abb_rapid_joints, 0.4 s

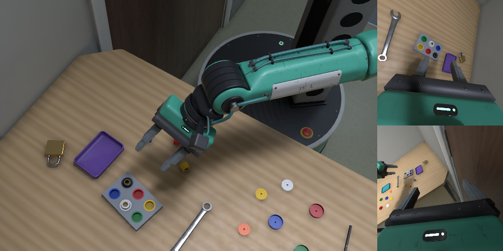R joints 1 25 -55 124 -11 -48 -136, 411 26 255, 67 54 -50, 51 -83 -22, 110. L joints -16 29 15 100 23 -49 55, 491 548 143, 63 19 -75, 70 -55 45, 53. Torso joints 901. Camera 507 934 970, -10 -47 -88, -99 13 4
T_ROB_R: MoveAbsJ [1.1,25.0,-54.9,124.4,-10.5,-48.4,-136.2], vmax, fine, tool0;
T_ROB_R: g_MoveTo 110.0;
T_ROB_L: MoveAbsJ [-15.9,28.5,14.6,99.7,22.8,-49.2,55.0], vmax, fine, tool0;
T_ROB_L: g_MoveTo 53.1;
Set_torso [900.6];

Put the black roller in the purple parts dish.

T_ROB_R: MoveAbsJ [1.1,25.1,-54.9,124.4,-10.5,-48.4,-136.2], vmax, fine, tool0;
T_ROB_L: MoveAbsJ [-3.4,34.5,-0.7,87.4,18.0,-55.7,43.2], vmax, fine, tool0;
T_ROB_L: g_MoveTo 31.1;
